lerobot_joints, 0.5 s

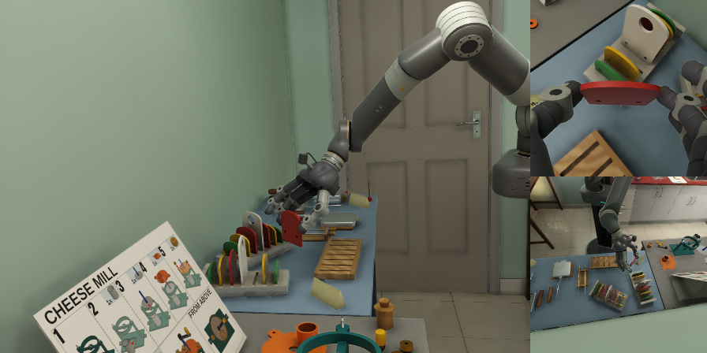R joints -71 53 -55 112 98 66 -48, 593 410 1006, 33 63 -71, 91 -41 5, 78, tips 0 -50 176, 30 73 178, 0 51 178, -30 73 178. Torso joints 838. Base. Camera -89 1503 1395, 56 -80 -20, -83 -56 -8
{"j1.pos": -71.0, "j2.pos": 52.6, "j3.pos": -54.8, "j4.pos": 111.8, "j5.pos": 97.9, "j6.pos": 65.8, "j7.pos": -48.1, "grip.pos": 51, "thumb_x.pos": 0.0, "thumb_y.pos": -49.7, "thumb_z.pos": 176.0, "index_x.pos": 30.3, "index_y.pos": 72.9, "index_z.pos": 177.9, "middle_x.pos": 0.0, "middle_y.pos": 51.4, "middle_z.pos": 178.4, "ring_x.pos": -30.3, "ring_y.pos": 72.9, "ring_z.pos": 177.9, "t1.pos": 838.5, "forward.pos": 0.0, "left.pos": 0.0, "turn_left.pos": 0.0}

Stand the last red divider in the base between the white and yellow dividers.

{"j1.pos": -81.6, "j2.pos": 57.4, "j3.pos": -57.9, "j4.pos": 106.0, "j5.pos": 111.6, "j6.pos": 41.1, "j7.pos": -18.7, "grip.pos": 41, "thumb_x.pos": 0.0, "thumb_y.pos": -43.7, "thumb_z.pos": 174.9, "index_x.pos": 30.3, "index_y.pos": 72.6, "index_z.pos": 178.0, "middle_x.pos": 0.0, "middle_y.pos": 44.1, "middle_z.pos": 177.2, "ring_x.pos": -30.3, "ring_y.pos": 72.6, "ring_z.pos": 178.0, "t1.pos": 838.4, "forward.pos": -0.1, "left.pos": 0.0, "turn_left.pos": 0.0}
